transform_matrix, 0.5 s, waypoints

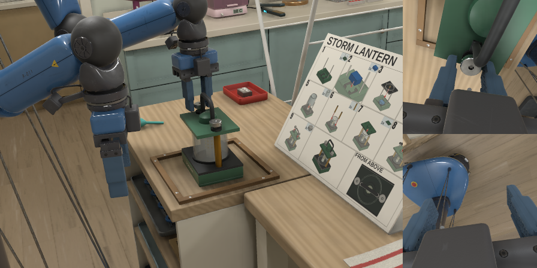R 311 -334 160, 1 0 -100, 0 -100 0, 94. L 475 7 145, 0 0 -100, -94 -35 0, 35. Base. Camera 404 -1068 539, 6 91 -40, 99 -10 -8
right matrix: 1.000 0.002 0.011 0.311 0.003 -1.000 -0.005 -0.334 0.011 0.005 -1.000 0.160; gripper: 0.094
left matrix: 0.349 -0.937 0.000 0.475 -0.937 -0.349 0.002 0.007 -0.002 0.000 -1.000 0.145; gripper: 0.035
base: 0.000 0.000 0.000

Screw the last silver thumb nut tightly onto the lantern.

right matrix: 1.000 0.000 0.001 0.313 0.000 -1.000 0.000 -0.334 0.001 0.000 -1.000 0.161
left matrix: 0.871 -0.492 -0.001 0.470 -0.492 -0.871 0.003 0.004 -0.002 -0.002 -1.000 0.145; gripper: 0.015
